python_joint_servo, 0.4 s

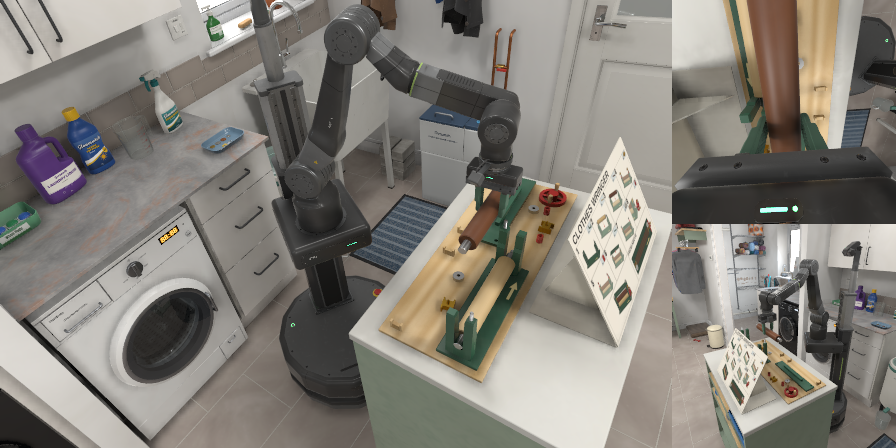R joints -48 32 76 0 72 103, 452 339 223, 0 0 -100, -82 -57 0, 43. Torso joints 494. Base. Camera 1128 -175 937, -74 15 -66, 33 93 -15
arm.servo_j([-0.836, 0.557, 1.326, 0.005, 1.256, 1.801])
arm.gripper.move(0.043)
torso.move(0.494)
base.move(0.000, 0.000, 0.000)

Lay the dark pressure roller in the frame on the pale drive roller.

arm.servo_j([-0.656, 0.627, 1.185, 0.000, 1.327, 1.625])
arm.gripper.move(0.033)
